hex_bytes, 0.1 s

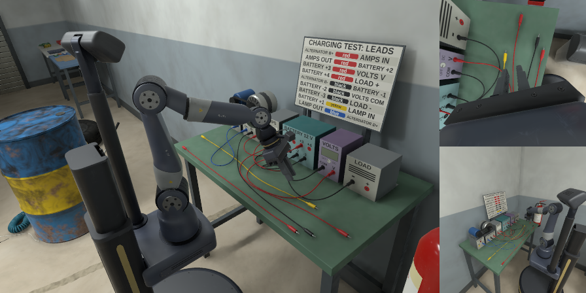R 179 581 814, 43 87 -24, -48 0 -88, 19. Base. Camera 723, -5 48 87, 100 10 0

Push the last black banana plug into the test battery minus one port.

87A8D38CC7BE80786FD3D800800800
